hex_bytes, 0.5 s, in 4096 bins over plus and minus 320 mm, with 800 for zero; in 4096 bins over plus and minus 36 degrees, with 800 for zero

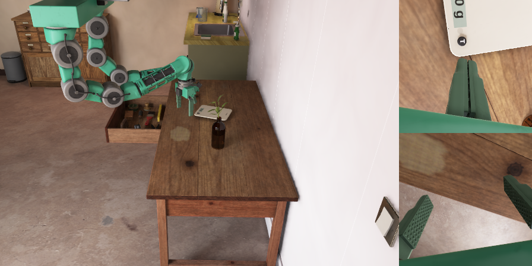R -65 789 1645, 1 100 2, 58 2 -82, 104. L -13 931 2027, 32 94 7, 76 -21 -62, 0. Base. Camera 1753, 1 49 87, 100 -1 0

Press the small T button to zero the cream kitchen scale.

80080080080080080000080080280F80B80B7D3FCB800800800
